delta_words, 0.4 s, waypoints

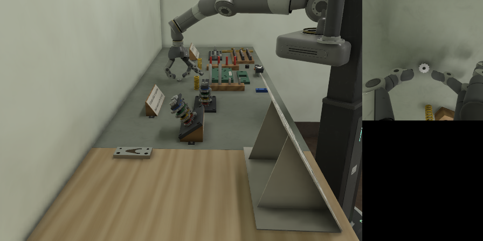R -25 523 1897, 0 100 0, 93 0 37, 39, tips 0 -32 158, 30 125 157, 0 30 160, -30 124 157. Base. Camera 552, -1 38 92, 100 3 0

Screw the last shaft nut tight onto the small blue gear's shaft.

R right 2 down 5 away 2 tipaway 0 close 6t500505500i500499501m500495500r500500500 B500500500
